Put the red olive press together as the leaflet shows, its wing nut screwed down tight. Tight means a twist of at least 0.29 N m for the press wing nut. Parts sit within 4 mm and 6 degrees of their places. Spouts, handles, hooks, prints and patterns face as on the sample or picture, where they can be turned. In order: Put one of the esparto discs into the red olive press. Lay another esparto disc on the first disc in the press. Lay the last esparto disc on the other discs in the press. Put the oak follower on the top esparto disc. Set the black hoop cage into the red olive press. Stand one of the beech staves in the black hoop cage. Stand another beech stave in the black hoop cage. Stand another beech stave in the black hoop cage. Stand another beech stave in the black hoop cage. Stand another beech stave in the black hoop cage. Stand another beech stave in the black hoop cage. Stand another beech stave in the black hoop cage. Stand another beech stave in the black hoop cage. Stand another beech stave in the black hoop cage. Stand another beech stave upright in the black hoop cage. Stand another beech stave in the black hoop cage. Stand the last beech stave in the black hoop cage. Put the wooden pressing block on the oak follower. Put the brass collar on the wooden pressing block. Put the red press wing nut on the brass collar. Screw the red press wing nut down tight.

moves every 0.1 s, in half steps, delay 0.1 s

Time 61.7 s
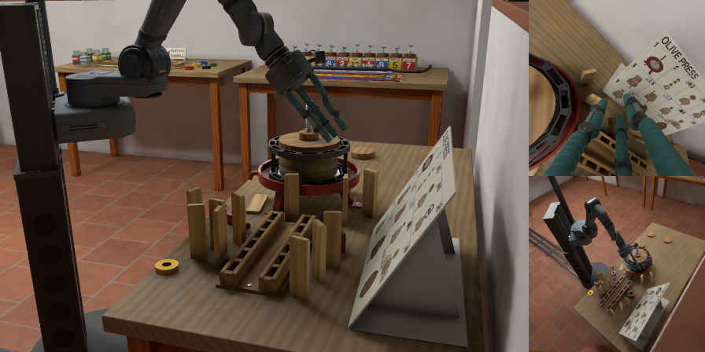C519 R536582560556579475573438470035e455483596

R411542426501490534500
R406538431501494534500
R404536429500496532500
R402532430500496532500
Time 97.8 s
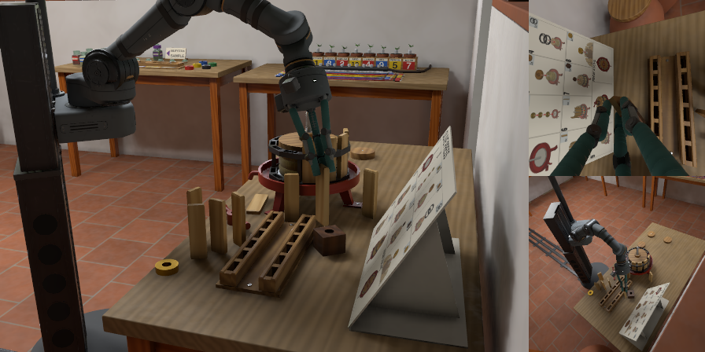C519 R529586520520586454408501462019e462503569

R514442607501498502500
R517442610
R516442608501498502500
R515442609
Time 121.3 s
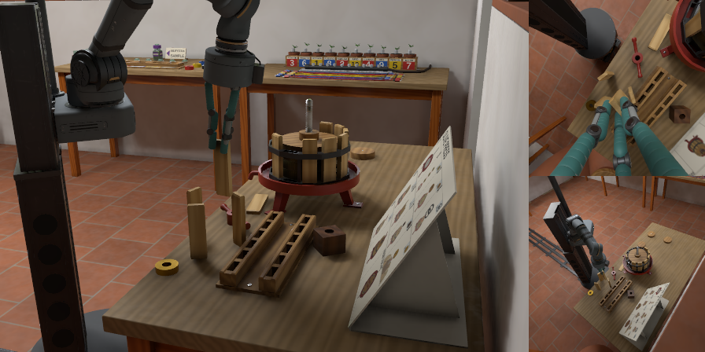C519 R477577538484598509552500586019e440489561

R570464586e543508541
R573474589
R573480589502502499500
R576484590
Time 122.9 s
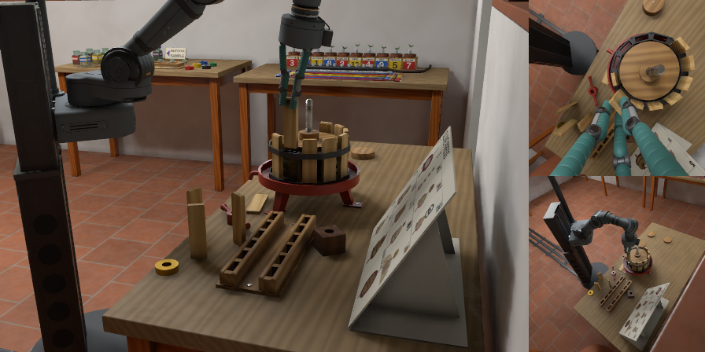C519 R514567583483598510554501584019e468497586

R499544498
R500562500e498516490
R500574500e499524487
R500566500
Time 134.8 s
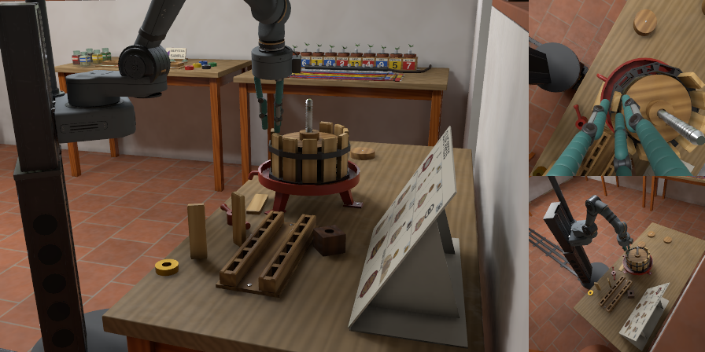C519 R503584602500598521561484578028e454481601

R458526457519560520500
R468548464521562524500
R477562464520562527500
R485570465519560529500
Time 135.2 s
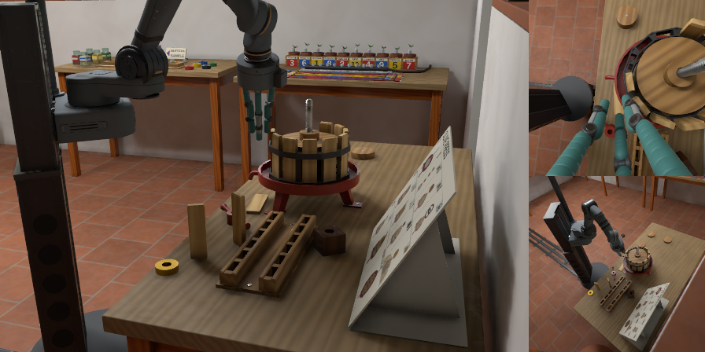C519 R494588594498594535590487541028e454483590

R491576467517558530472
R493580468517558530500
R495580472516556533500
R496576476512548530500
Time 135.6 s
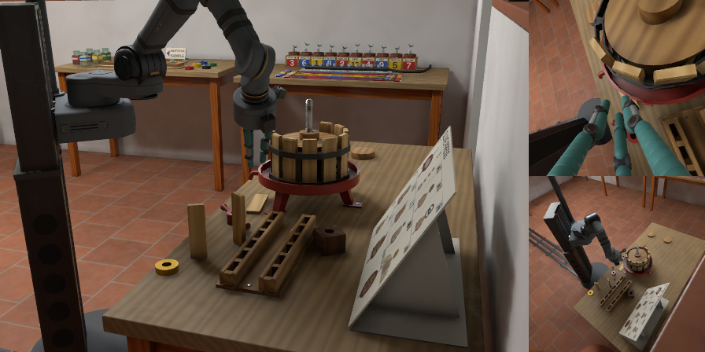C519 R491605586496587550600507496022e463496573

R497568482510538524500
R497550488507526517500
R499532492505516511500
R501516497
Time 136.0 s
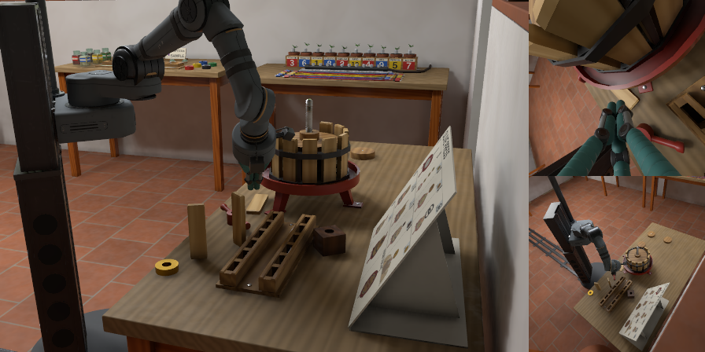C519 R490620582495581559591528469002e468511561

R500506500498502501500
hold
hold
R500514506
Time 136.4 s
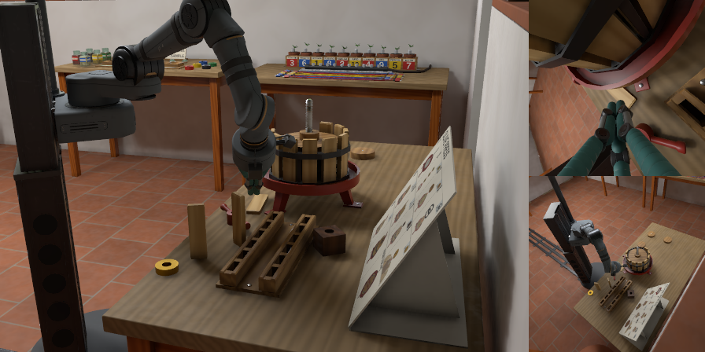C519 R490622582495581559589530466002e468513560

R499528513
R500536515
R499536513
R499530509
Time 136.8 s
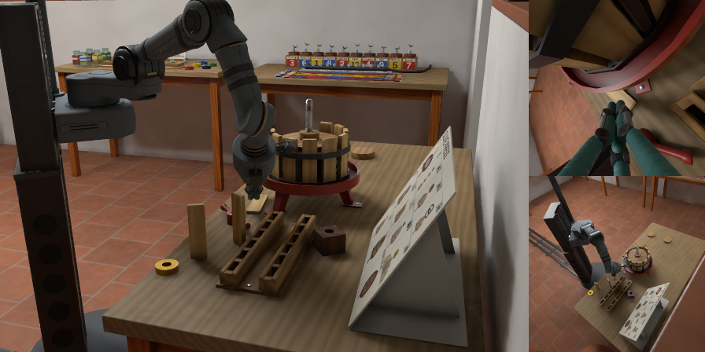C519 R490627584495580559589531466002e470517561

R498524505497498499500
R499518503
R499514503500502500500
R493510509500508500500
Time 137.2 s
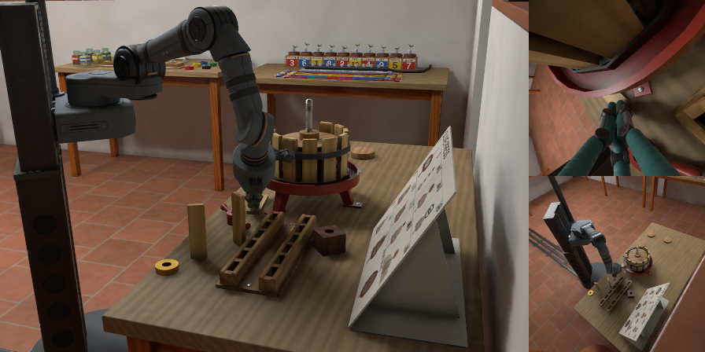C519 R490632586495581559589530466002e472520561

R485510521500514500500
R477510533500518500500
R474510537500520500500
R474510537501520502500
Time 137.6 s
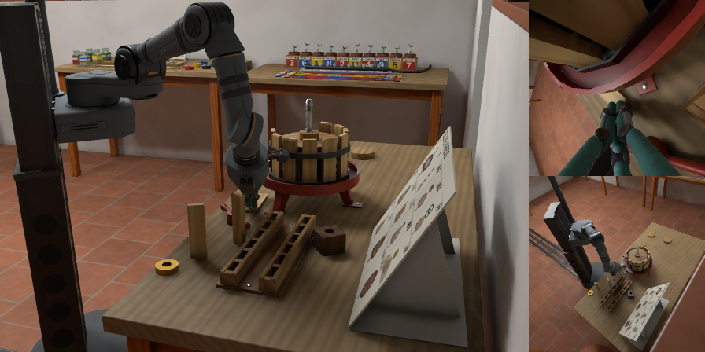C519 R488632589502581559586529457002e470518561

R475510534502518504500
R478510531501516502500
R481510527501512502500
R487510521501506502500
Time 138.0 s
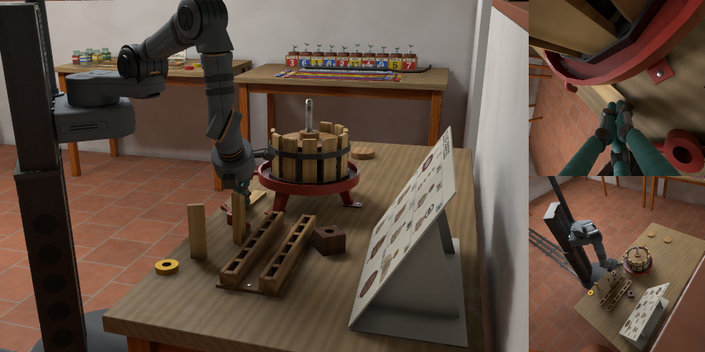C519 R483632595511581558578529445002e466514561

hold
hold
R499500503
R500488500501500502540
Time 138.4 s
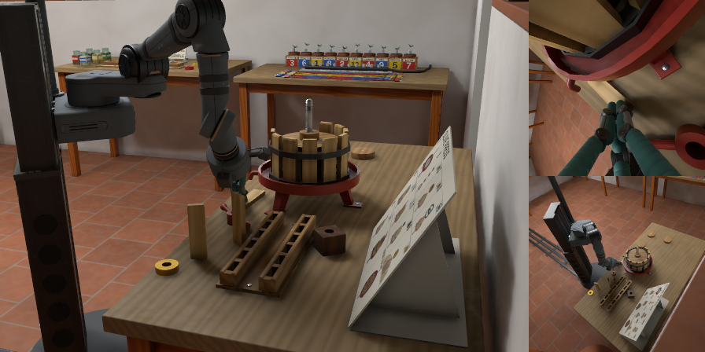C519 R482632597512581558576529442002e466514562

R500468496503504501540
R498458490507508497540
R496466484517520493540
R493480483527530491540
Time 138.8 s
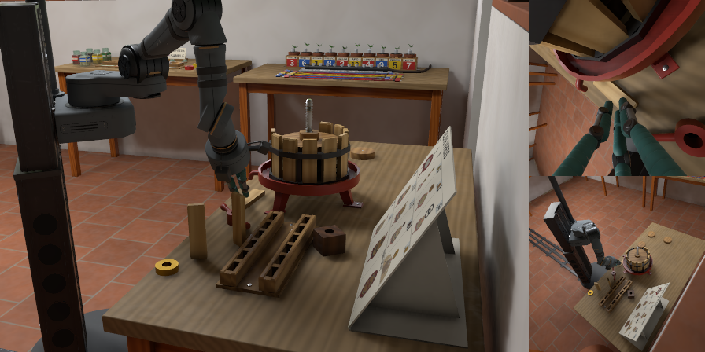C519 R481626596514579559575531441018e463510561

R495490487525528492533
R496496491517518495500
R499500498510510498500
hold
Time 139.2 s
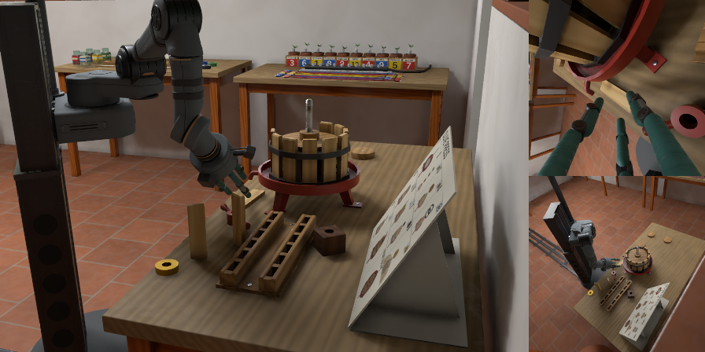C519 R480623593530568567564537433054e454514550

R500500500500500500500
hold
R501504502
R504520509
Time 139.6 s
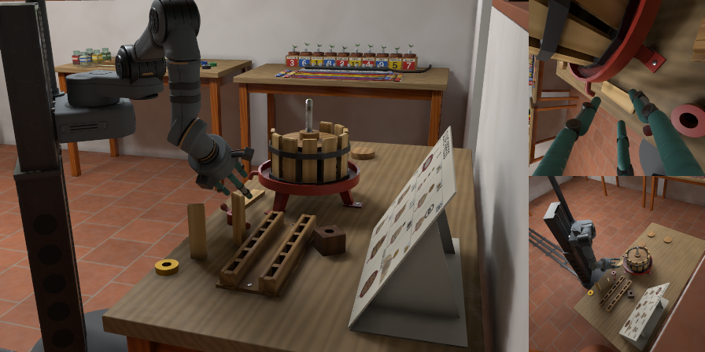C519 R480623593531567568564538433060e454515549

R506536515
R507538517
R505532513
R503518507
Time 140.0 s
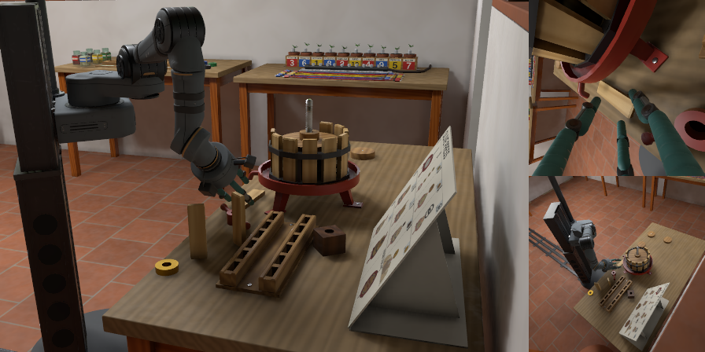C519 R482630596531567568564538433060e456521549

hold
hold
R500502500498500501490
R500502500500500500490
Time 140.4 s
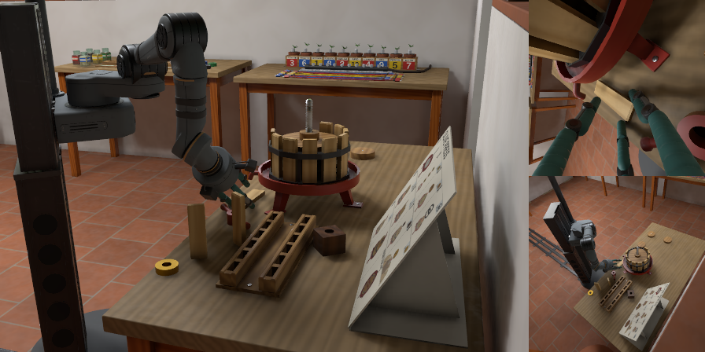C519 R482632597531567568564538433060e457523549

R500502500500500500472
hold
hold
hold
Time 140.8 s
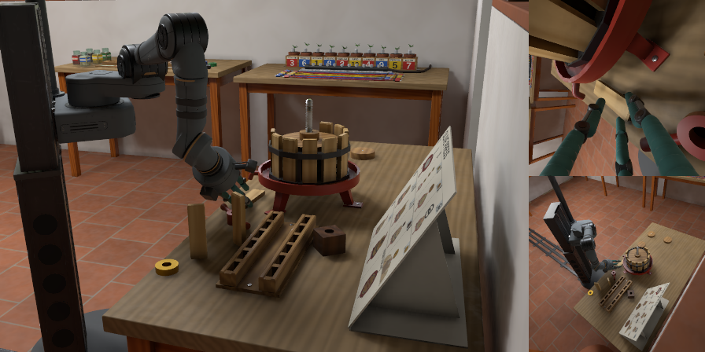C519 R482632597531567568564538433043e457523549

hold
hold
hold
hold
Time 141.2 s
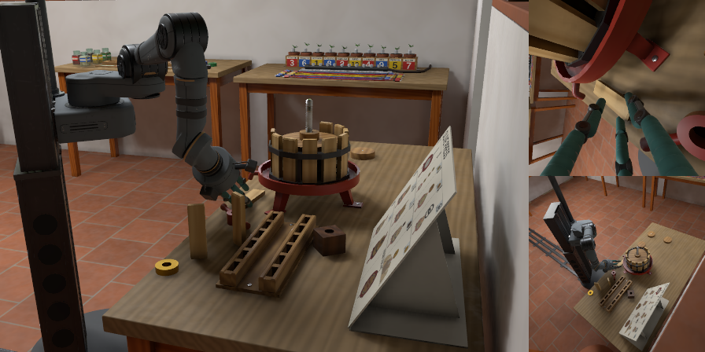C519 R482632597531567568564538433042e457523549

R490490498
R475480497
R449478497
R429476497
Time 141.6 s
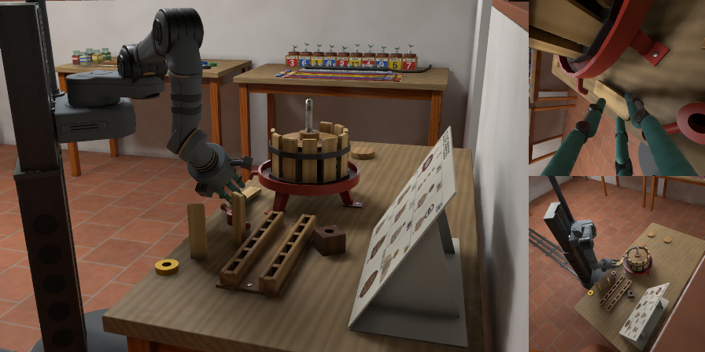C519 R478629597531567567564538433042e455521548

R435458490
R460436486
R496414484
R527396487
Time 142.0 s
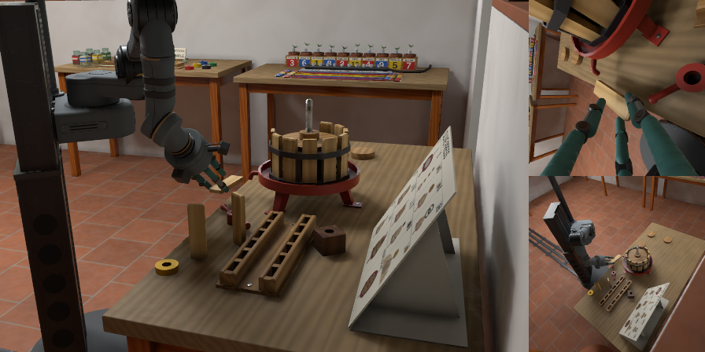C519 R467618594532567567563537432042e443511545

R550394501502498499500
R563398515498498496500
R570402527491496493500
R571404536480496489500
